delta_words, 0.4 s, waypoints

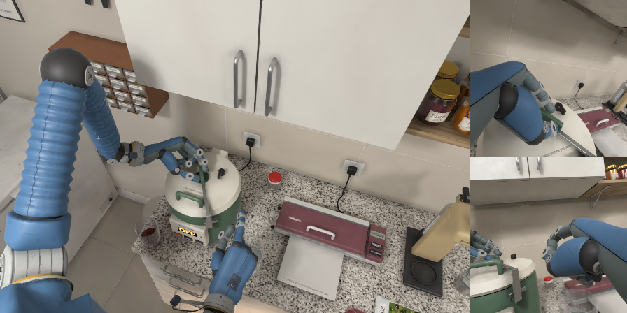R -31 1054 519, -14 53 84, 68 -56 47, 0, tips 56 124 152, 50 176 193, 9 65 103, -18 60 95. L -137 1017 770, 70 63 -33, -50 11 -86, 7, tips 26 -50 198, 37 -97 199, 4 -70 117, -19 -65 105. Camera 1317, 0 77 64, 100 0 0

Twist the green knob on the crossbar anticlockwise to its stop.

R up 1 near 1t500500500i500500500m500499500r500500500 L right 1 up 1 near 3 ccw 20 close 7t504465488i499525490m504501491r500499491
